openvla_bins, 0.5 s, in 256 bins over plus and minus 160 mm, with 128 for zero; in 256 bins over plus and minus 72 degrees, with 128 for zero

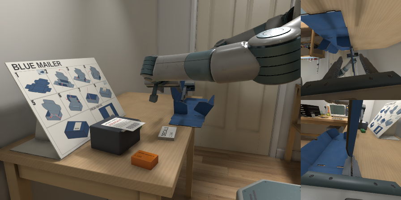R 171 2 1132, -25 62 -74, -95 0 32, 3. L 90 -46 886, 32 21 93, -95 -1 32, 69. Base. Camera 1055, 0 -97 -24

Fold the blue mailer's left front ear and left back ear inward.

128 128 128 128 128 128 0 148 135 185 128 128 128 137 128 128 128
